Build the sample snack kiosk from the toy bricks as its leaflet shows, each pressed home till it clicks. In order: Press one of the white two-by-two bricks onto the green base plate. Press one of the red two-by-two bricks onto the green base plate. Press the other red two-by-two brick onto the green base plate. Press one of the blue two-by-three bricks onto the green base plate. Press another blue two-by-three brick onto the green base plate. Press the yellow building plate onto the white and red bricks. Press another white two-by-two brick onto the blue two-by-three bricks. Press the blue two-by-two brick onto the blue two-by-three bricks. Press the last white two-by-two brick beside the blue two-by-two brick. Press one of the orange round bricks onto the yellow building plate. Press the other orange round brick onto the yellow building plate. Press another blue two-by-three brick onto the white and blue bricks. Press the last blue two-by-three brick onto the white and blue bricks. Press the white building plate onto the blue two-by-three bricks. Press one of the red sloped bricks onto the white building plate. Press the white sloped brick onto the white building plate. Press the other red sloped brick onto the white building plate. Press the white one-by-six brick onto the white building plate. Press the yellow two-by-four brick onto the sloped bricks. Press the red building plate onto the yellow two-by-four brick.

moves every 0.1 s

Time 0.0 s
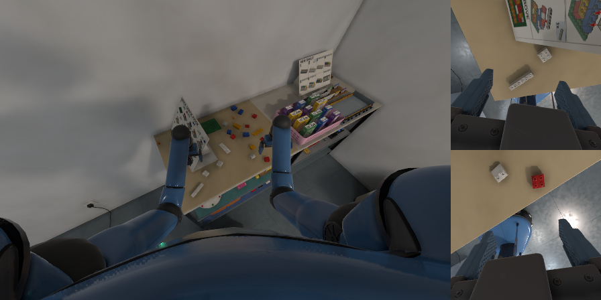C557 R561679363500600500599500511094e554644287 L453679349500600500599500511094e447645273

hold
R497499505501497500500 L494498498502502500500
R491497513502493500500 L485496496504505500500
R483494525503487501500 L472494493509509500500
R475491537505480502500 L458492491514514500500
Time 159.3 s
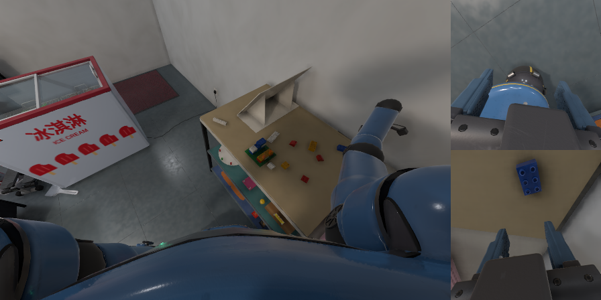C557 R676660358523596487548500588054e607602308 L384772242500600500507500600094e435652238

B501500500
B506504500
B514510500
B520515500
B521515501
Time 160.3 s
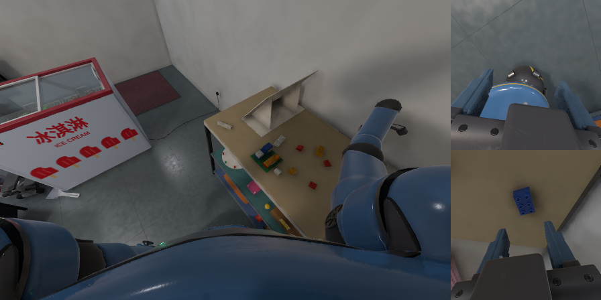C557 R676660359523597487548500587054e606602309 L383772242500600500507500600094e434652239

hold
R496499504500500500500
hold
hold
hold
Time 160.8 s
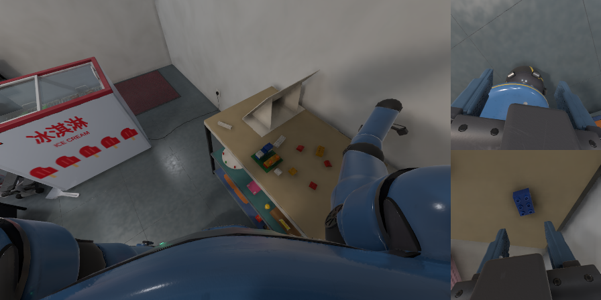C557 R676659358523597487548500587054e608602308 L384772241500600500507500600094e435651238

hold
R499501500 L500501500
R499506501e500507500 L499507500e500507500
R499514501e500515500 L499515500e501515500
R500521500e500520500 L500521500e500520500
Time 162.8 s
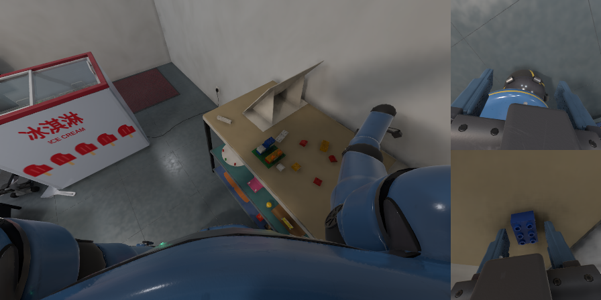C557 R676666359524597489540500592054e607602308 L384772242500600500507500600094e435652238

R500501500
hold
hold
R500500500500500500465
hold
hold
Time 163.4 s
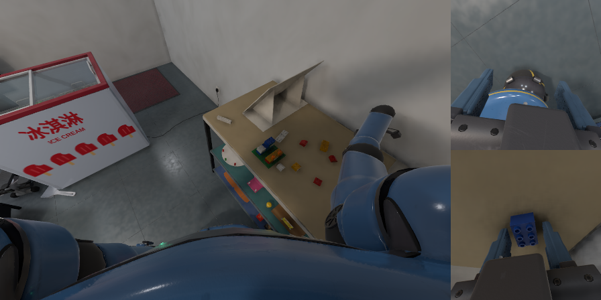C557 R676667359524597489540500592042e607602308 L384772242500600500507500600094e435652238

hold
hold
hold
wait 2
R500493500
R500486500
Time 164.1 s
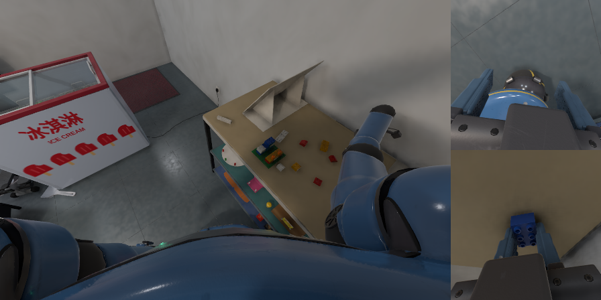C557 R676665359524597489540500592031e607602308 L384772242500600500507500600094e435652238

R500484500
R500485500
R500490500
hold
hold
hold
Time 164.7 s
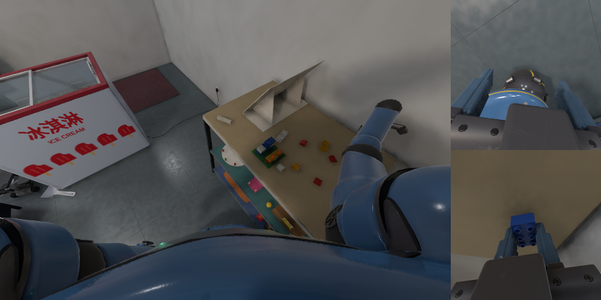C557 R676660359524597489540500592031e607603308 L384772242500600500507500600094e435652238

R500497500e500499499 L500497500e500497500
R500492500e500494499 L500492500e500492500
R500486499e500487499 L500487500e499486500
R500481499e500482500 L500482500e499481500
R500477500e500480500 L500477500e502479500
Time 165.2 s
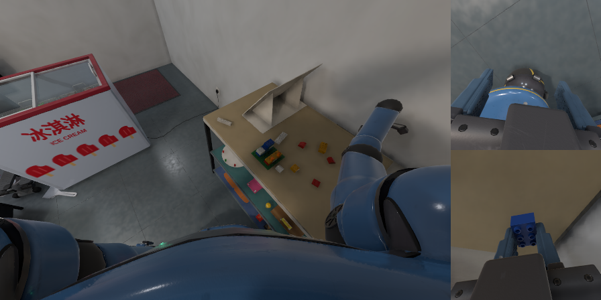C557 R676659359524597489540500592031e607603308 L384771242500600500507500600094e435652238

R499474500e500480500 L500473500e507480500
R499476500e500480500 L500476500e504480500
R500480500e500480500 L500480500e500480500
R500480500e500480500 L500481500e500480500
R500479500e500480500 L500479500e501480500
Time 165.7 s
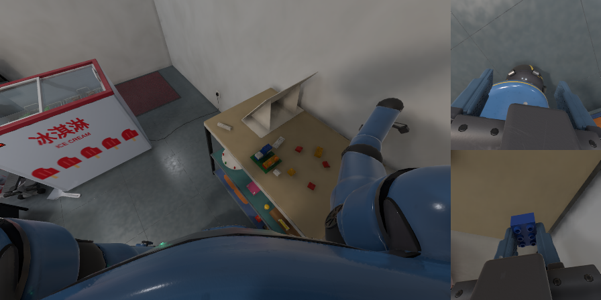C557 R676658359524597489540500592031e607602308 L384770242500600500507500600094e437651238

R500480500e500480500 L500480500e499479500
R500480500e500480500 L500480500e499479500
R500479500e500480500 L500479500e501480500
R500480500e500481500 L501480500e500480500
R500480500e500480499 L500481499e499480500
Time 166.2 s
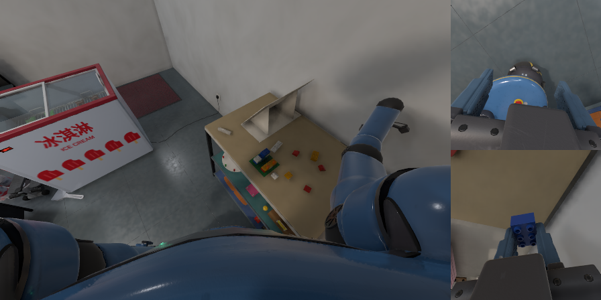C557 R676658360524597489540500592031e607602308 L384770242500600500507500600094e437651238

R500480499e500481499 L500480499e499480500
R500479499e500480499 L500480500e499479500
R500479500e500479500 L500479500e499479500
R500479500e500479500 L499479500e499479500
R500479500e500480500 L500480500e500479500
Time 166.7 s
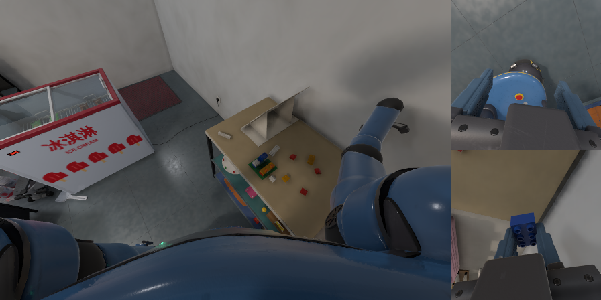C557 R676658359524597489540500592031e607603308 L384770242500600500507500600094e437652238

R500481500e500480500 L500481500e499480500
R500482500e500480500 L500482500e498480500
R500484500e500481500 L500484500e495480500
R500488500e500484500 L500489500e493482500
Re500492500 L500494500e495491500
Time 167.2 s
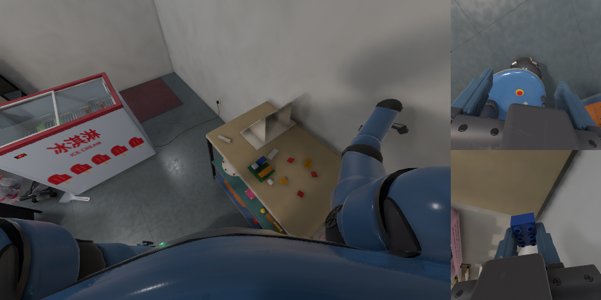C557 R676659359524597489540500592031e607603308 L384772242500600500507500600094e435652238

R500498500
hold
hold
hold
R490503500501504501500
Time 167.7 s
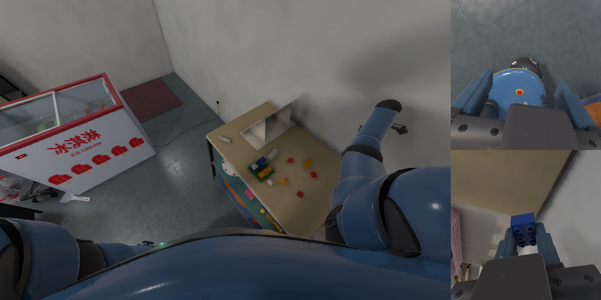C557 R676660359524597489540500592031e607603308 L384772242500600500507500600094e435652238

R478508500501509502500
R464515500501516503500
R452518501502522503500
R442521501502526503500
R439522501502529503500
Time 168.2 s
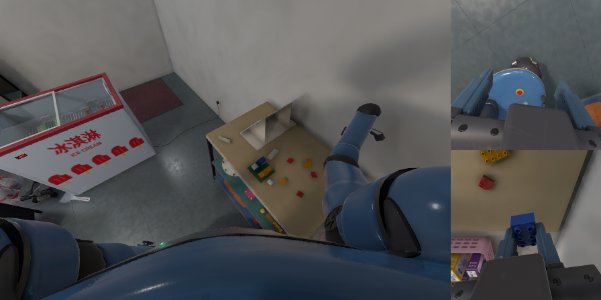C557 R655668360515598487568500574031e596617306 L384772242500600500507500600094e435652238

R438521500502530503500
R438520499502529502500
R438520498501529502500
R437519499501529502500
R437518499501529501500
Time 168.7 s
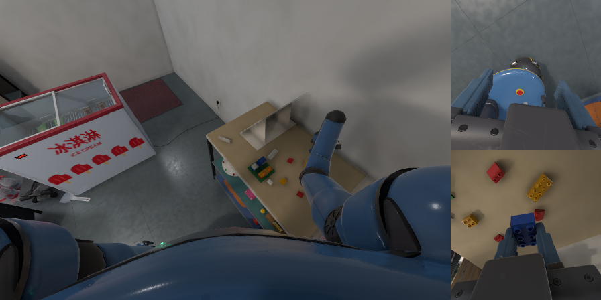C557 R625678360505599485595500532031e579631300 L384772242500600500507500600094e435652238

R437518499501529500500
R437518498500529501500
R437517498500529501500
R437516497500530501500
R437515497499530501500
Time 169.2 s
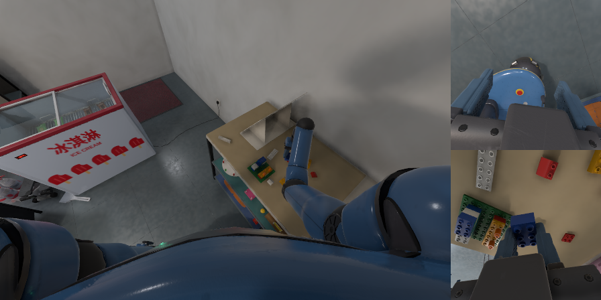C557 R586689359496599485596500472031e565641292 L384772242500600500507500600094e435652238

R437514496498530502500
R437514496498530502500
R439514495497528503500
R444512494496525505500
R457510495497519505500
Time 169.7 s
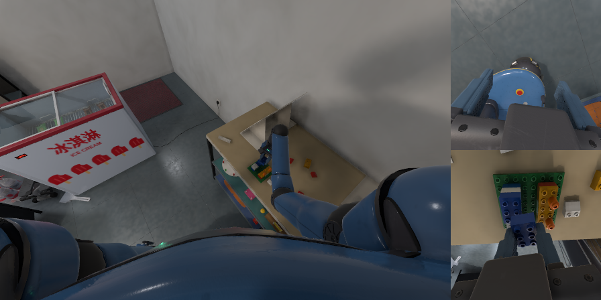C557 R553696356484598485568500427031e555645286 L384772242500600500507500600094e435652238

R472508497498512504500
R487504499499506502500
R497501500
hold
hold
hold
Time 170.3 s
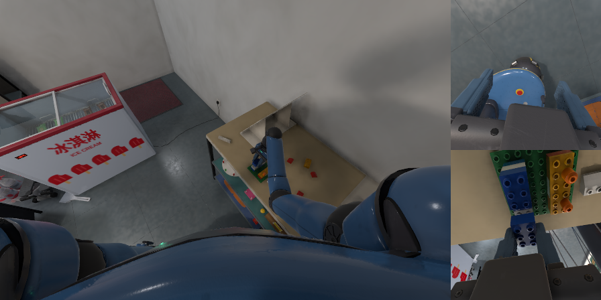C557 R546698355479597485559500420031e553645284 L384772242500600500507500600094e435652238

R499502500
R499505500500500501500
R500508500
R500510500
R501509501
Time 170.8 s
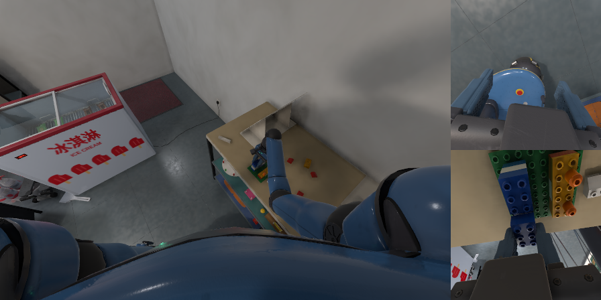C557 R546701355478596485559501420031e553645284 L384772242500600500507500600094e435652238

R501507501
R501505501
R501503501
R501502500
R500502500
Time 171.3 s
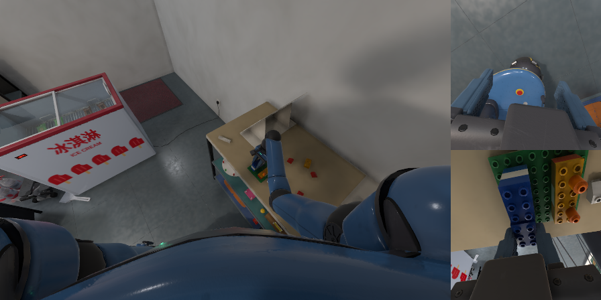C557 R546704356478597485559501420031e553645285 L384772242500600500507500600094e435652238

R500504500
R500507500499500500500
R500510500
R500513500499500499500
hold
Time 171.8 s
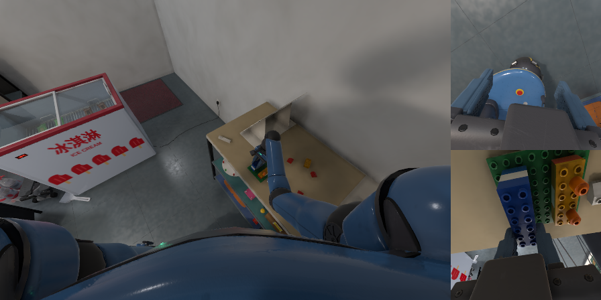C557 R546706357479597485559500420031e554645287 L384772242500600500507500600094e435652240

R500510500499500500500
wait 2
R500505500500500500515
R500500500500500500514
R500499500
hold
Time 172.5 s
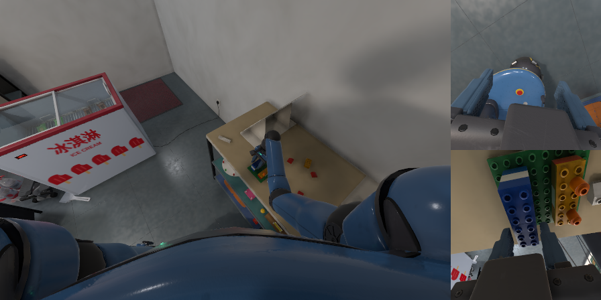C557 R546705356479596484559500419046e553645285 L384772241500600500507500600094e435652238

hold
hold
hold
hold
hold
